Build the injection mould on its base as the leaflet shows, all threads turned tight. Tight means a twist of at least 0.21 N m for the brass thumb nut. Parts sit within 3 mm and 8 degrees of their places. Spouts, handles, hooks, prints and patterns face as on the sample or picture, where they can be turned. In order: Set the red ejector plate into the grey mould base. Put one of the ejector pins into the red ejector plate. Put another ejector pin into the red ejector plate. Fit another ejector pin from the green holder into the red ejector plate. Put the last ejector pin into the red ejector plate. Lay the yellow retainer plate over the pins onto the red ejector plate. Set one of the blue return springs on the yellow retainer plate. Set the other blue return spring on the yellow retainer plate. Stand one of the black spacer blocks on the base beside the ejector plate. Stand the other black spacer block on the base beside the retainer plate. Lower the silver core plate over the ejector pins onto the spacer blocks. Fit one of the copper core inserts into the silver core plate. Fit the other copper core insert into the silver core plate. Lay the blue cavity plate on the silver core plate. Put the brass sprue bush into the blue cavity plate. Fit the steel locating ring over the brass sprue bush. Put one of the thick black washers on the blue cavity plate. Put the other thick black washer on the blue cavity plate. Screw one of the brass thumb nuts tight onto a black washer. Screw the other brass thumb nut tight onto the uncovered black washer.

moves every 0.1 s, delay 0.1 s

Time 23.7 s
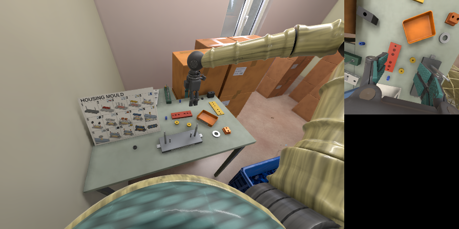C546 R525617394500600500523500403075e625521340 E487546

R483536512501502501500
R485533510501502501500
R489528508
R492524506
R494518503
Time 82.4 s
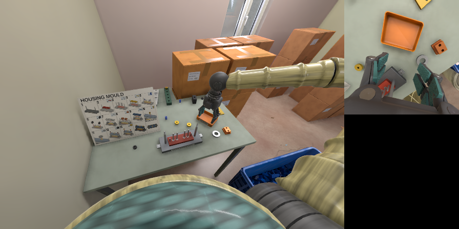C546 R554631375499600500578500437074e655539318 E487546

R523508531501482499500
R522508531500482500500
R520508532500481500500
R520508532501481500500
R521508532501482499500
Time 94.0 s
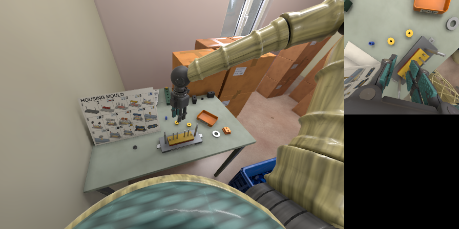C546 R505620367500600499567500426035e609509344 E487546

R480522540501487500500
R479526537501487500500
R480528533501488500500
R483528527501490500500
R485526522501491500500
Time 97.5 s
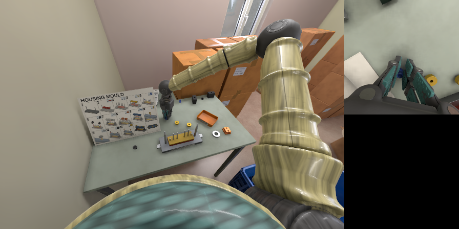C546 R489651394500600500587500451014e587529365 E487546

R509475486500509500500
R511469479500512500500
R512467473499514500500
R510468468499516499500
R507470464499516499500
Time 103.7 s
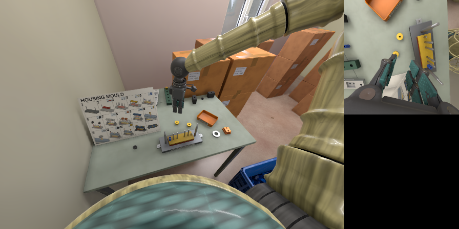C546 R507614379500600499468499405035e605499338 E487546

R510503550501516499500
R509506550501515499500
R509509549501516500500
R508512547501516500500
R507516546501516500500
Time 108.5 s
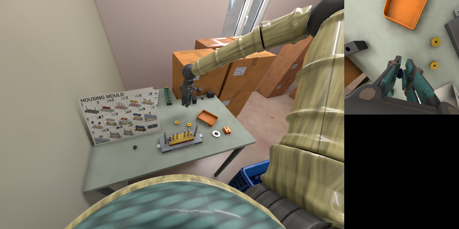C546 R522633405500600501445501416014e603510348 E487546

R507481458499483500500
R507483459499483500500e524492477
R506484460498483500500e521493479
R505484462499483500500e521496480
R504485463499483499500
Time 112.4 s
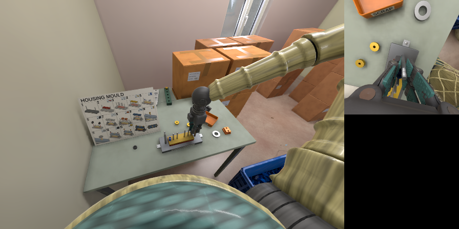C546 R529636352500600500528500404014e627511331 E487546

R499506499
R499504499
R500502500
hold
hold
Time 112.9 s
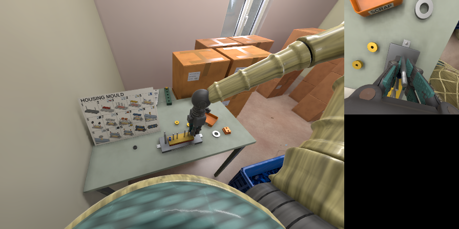C546 R529639352500600500528500404014e626512333 E487546

hold
R499502500
R499504500
R500506500
R500506500
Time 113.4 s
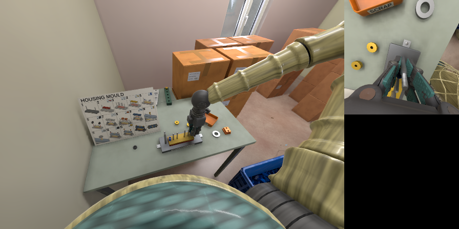C546 R529641352500600500528500404014e625512334 E487546

R500505499
R500503499
R499502500
hold
hold
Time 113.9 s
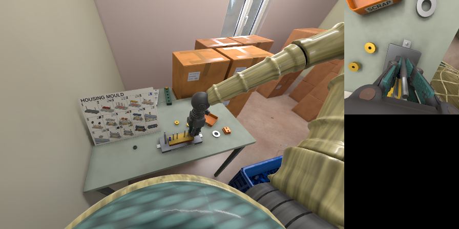C546 R529643352500600500528500404014e625513335 E487546

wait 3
R500501500
hold
hold
R500502500
hold
hold
R500502500500500500517
R500501500
hold
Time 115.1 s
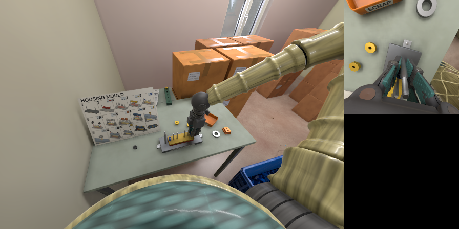C546 R530643352499600500528500404028e625514335 E487546

hold
R500497499
R500494500
R502487501500500500536
R506478503
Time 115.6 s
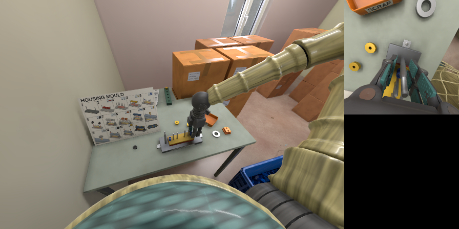C546 R530642352499600500528500404031e625513334 E487546

R511470507
R516464512
R519464519
R519467527500501499500
R518474535
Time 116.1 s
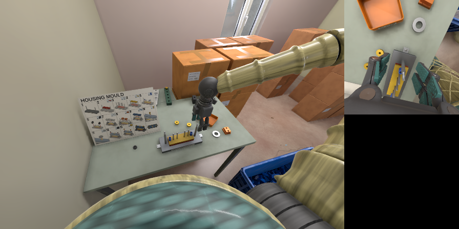C546 R537625358499600500528500404067e637512321 E487546

R515482541500501499500
R512490544500502499500
R510496547500503499500
R507501547500503500500
R504504547501503500500
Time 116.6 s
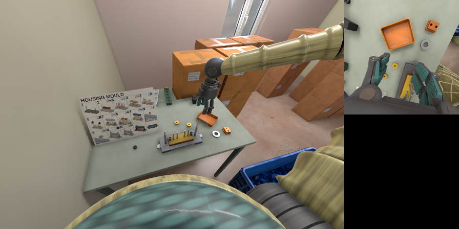C546 R545616383500600499524499403067e637514323 E487546

R503506548501503500500
R501508549501503499500
R499510547501504499500
R498511546501505500500
R498513546501505500500
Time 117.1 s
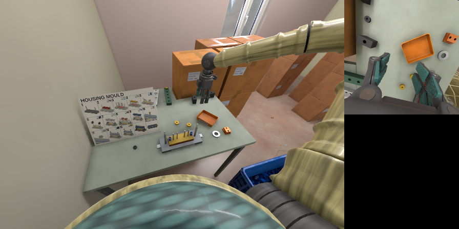C546 R546620406500600499518499402067e629515333 E487546

R497515546501505500500
R495517544501506500500
R494518542501506500500
R495519536501506500500
R496518528501505500500
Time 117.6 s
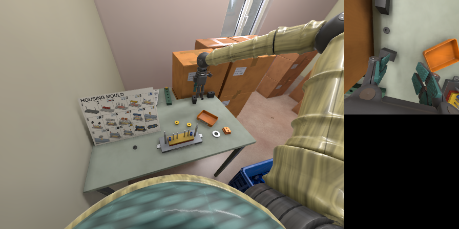C546 R544628431500600499508499400067e615522348 E487546

R498516519502503500500
R498514511
R498511504501501500500
R499506501
R500503500
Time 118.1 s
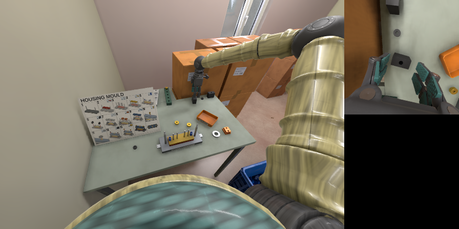C546 R543637441500600500502500400067e609527355 E487546

hold
hold
hold
R499503500
R499507500
R500511500500499500500
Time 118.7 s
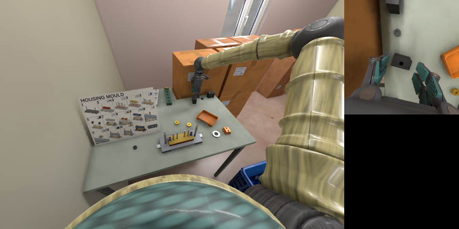C546 R543638441500600500502500400067e609528355 E487546

R500515500
R499516500
R499515499
R499510499e496502503
R500505500
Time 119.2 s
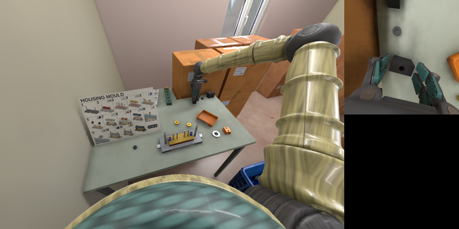C546 R543646441500600500503500400067e608531357 E487546

hold
hold
hold
R499500499500500500479
hold
hold
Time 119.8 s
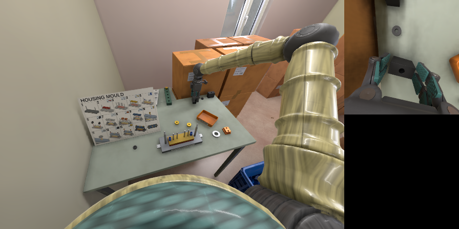C546 R543648441500600500503500400065e607531357 E487546

hold
hold
hold
R499496498
R497492495
R494486489500499500500
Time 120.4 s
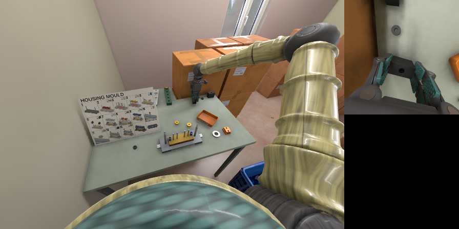C546 R543647440500600500503500400055e607531357 E487546

R490481481
R486476472500498500500
R483474465500497500500
R481475462500497500500
R480476461499497500500
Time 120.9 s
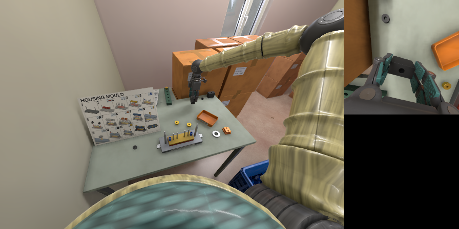C546 R535635425500600501507501400055e611521350 E487546

R480478460499497500500
R480479460499497500500e500479486
R480480461499497500500
R479481462499497500500
R478482461
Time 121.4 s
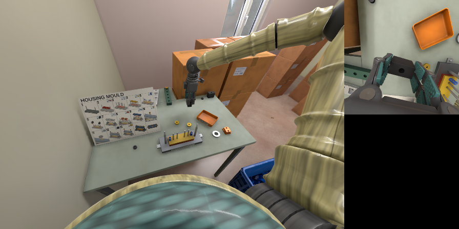C546 R525624403500600500513500401055e612510342 E487546

R478482460500498500500
R477483459500497500500
R477484458
R477484459499498500500
R477484459499498500500
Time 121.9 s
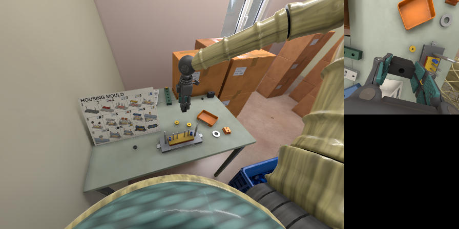C546 R514616383500600501516501401055e610502337 E487546

R478485460499498500500
R478486460499498500500
R478488459500497500500
R478491458500496500500e484483492
R479493459499496500500e483484494
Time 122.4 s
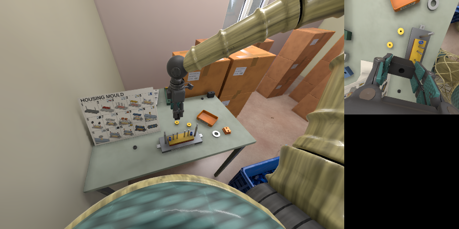C546 R501608358500600501522501402055e602491331 E487546

R481496463499497501500e484488496
R485500469499497501500
R488502476499497500500
R491504484
R495506491500499500500
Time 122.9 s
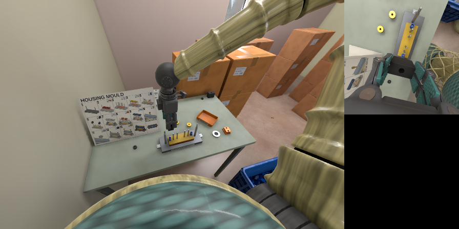C546 R494608343500600500527500404055e595486330 E487546

R498506495
R499504498
hold
hold
hold
R497500499
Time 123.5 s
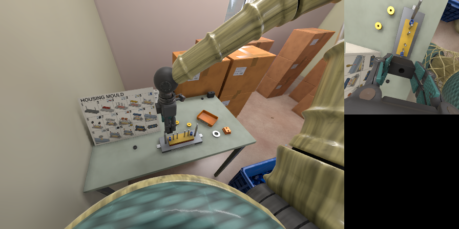C546 R493610341500600500528500404055e592486331 E487546

R494500498
R490501497
R489503496
R491507497
R494509498500499501500
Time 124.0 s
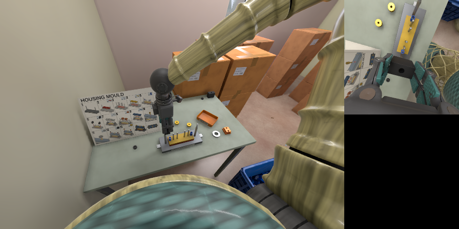C546 R489612340501600500528500404055e586485334 E487546

R497510499
R500511499
R500512499
R499511500
R500509501
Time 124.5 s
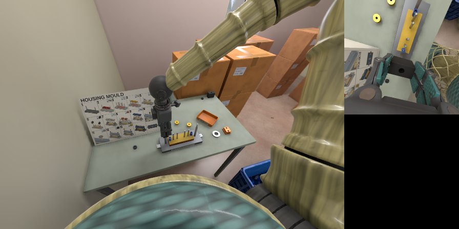C546 R488618339500600500529500404055e583487336 E487546

R500506500
R500504499
hold
R500500500
hold
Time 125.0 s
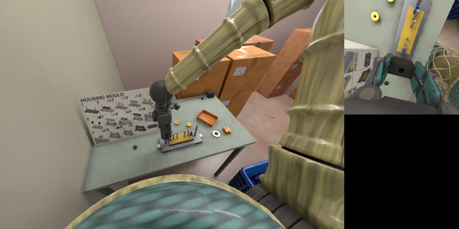C546 R488621340500600500528500404055e581488338 E487546

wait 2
R499502500
R499505500
R500510500
R500514500e489502505
R500517500
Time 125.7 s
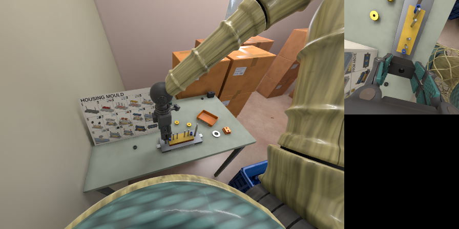C546 R488624340500600500528500404055e580488339 E487546

R500518499
R500519499
R500519500
R499518500
R500518499
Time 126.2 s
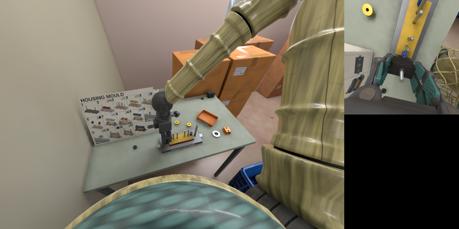C546 R488635340500600500528500404055e572491344 E487546

R500516500
R500512500
R500507499
R500503499
R500501500
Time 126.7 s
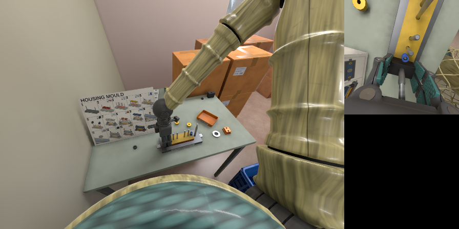C546 R488643339500600500528500404055e567494348 E487546

hold
hold
R500501500500500500516
R500500500
hold
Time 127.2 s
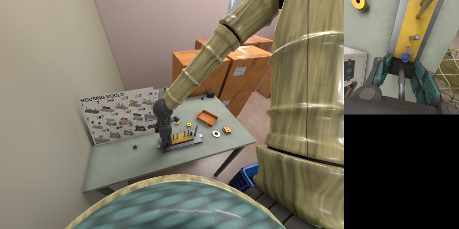C546 R488643340500600500528500404060e567494348 E487546

hold
R500498500
R500495500
R503489502500500500504
R509482505500498500500
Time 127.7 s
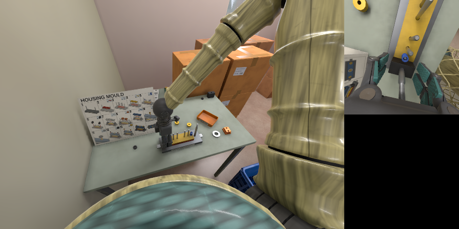C546 R488641340500600500528500404072e568494348 E487546

R518478510500495500500e536495486
R527477517500493500500
R532478523500491500500
R535482527500490500500
R536486531500488499500
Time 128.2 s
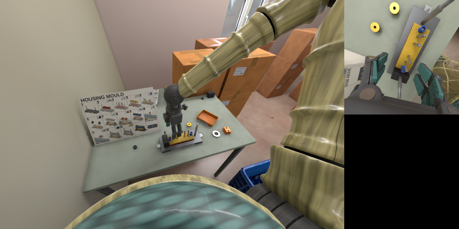C546 R501629349499600500540500408076e590494341 E487546

R535488535500487499500
R535492537500487499500
R535495539501487499500
R534498539501486499500
R532500539501486499500
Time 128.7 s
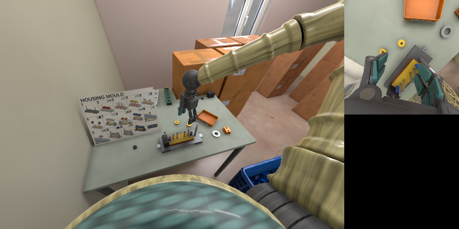C546 R520624368499600500561500421076e617504334 E487546

R531502538502486500500
R532503539502486500500
R531503539503485499500
R530503538503485499500
R530504538503486499500
